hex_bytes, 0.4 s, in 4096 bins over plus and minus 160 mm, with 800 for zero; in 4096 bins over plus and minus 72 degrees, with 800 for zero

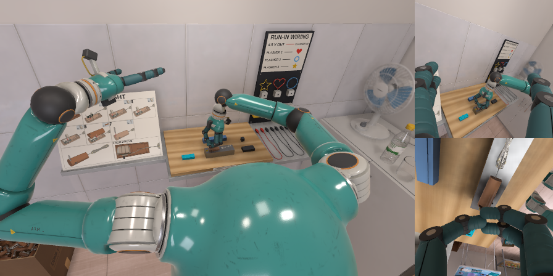R 41 652 797, -19 98 -10, 61 4 -79, 0, tips 0 -5 128, 12 3 130, -12 3 129. L -176 246 591, 45 7 89, 86 -29 -41, 126, tips 0 75 145, 12 -74 147, -12 -74 147. Base. Camera 731, 3 61 79, 100 -5 0

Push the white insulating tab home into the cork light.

81681582D800800800FFF800800800800800800800800800800800800800800800000800800800800800800800800800800800800
